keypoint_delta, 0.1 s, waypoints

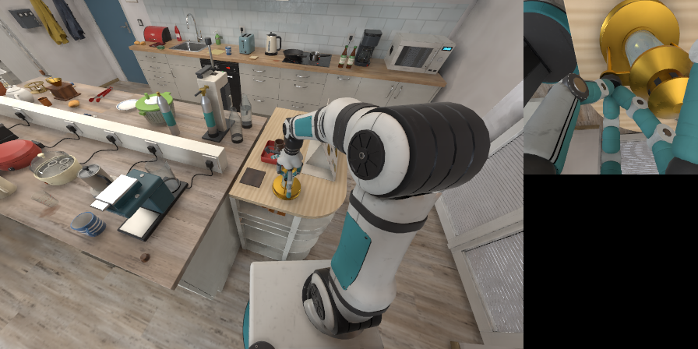R 116 596 507, 1 100 3, 97 -2 25, 3, tips 0 -9 145, 111 -36 131, 8 5 146, -5 9 146, -111 -36 131. Base. Camera 777, 0 76 65, 100 0 0

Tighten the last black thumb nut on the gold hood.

R501509499491500512505501488t500494503i502499499m499504501r498501502l498499498 B500500500
